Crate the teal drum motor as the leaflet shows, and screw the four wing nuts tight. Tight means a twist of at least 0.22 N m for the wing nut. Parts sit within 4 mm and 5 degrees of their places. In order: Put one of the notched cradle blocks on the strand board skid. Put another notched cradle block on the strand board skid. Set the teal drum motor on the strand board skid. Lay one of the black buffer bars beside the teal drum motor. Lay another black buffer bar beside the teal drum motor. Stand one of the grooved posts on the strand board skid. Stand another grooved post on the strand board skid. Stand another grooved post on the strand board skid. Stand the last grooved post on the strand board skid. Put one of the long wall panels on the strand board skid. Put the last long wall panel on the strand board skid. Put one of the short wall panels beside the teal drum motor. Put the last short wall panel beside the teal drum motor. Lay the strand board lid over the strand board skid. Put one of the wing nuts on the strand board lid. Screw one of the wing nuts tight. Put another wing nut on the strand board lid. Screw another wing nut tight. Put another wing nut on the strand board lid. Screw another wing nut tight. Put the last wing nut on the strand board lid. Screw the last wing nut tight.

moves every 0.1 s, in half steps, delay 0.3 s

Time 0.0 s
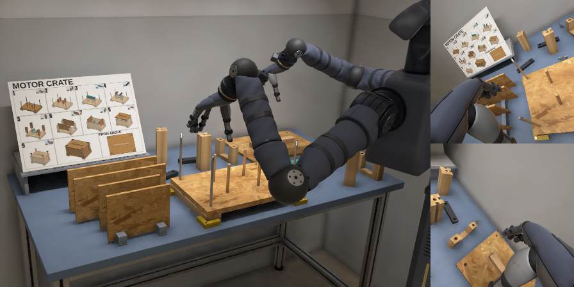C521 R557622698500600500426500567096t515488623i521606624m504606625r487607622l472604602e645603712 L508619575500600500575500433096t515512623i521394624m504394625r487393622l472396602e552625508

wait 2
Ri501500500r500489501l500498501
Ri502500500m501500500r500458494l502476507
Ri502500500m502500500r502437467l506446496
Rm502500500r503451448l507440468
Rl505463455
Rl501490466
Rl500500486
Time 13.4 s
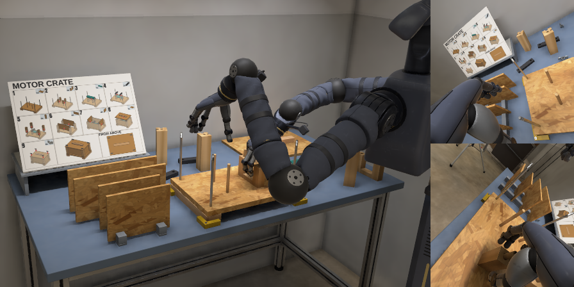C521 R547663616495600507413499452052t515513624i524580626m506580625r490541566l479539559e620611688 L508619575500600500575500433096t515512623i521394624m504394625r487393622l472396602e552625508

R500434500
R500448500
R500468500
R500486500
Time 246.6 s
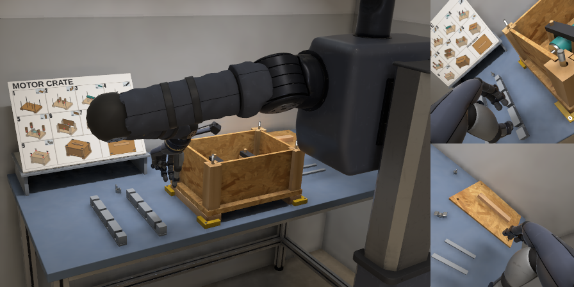C521 R617639684500600500452500588096t515487623i521606624m504606625r487607621l472604602e680595602 L479649561500600499547500412027t515474625i523432625m506432626r490460566l478461560e458576469

B526500500
B539500499
L495506509 B550500499
B557500499
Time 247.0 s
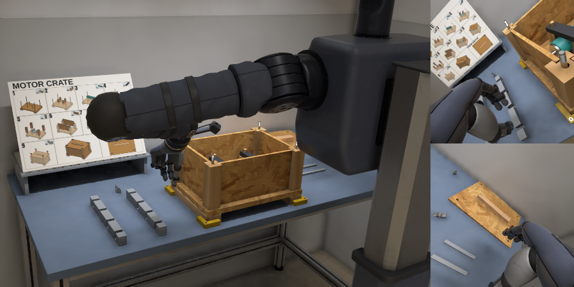C521 R616639687500600501452499588096t515487623i521606624m504606625r487607621l472604602e678595607 L478649563500600500547500412027t515474625i523432625m506432626r490460566l478461560e455576474

B560500499
B560500499
B557500499
B551500499
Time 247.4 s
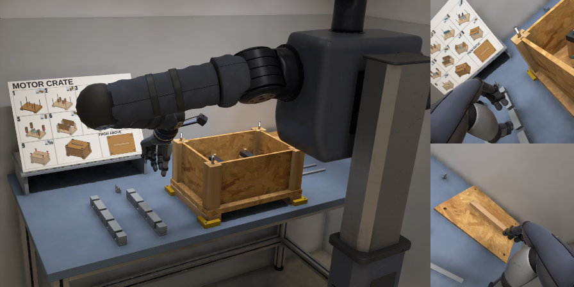C521 R605640707500600500453500588096t515487623i521606624m504606625r487607621l472604602e666595627 L467650584500600499547499412027t515474625i523432625m506432626r490460566l478461560e443576495

B541500499
B529500500
B515500500
hold
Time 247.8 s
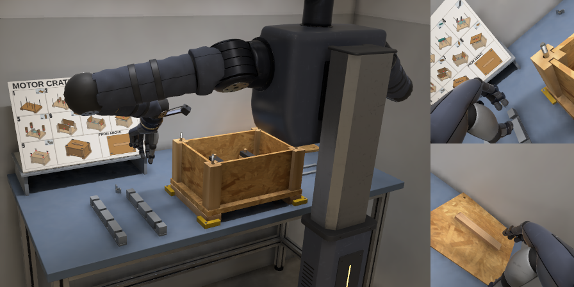C521 R594640728500600500453500588096t515487623i521606624m504606625r487607621l472604602e656595647 L455650606500600499547499411027t515474625i523432625m506432626r490460566l478461560e433576515

hold
hold
hold
hold
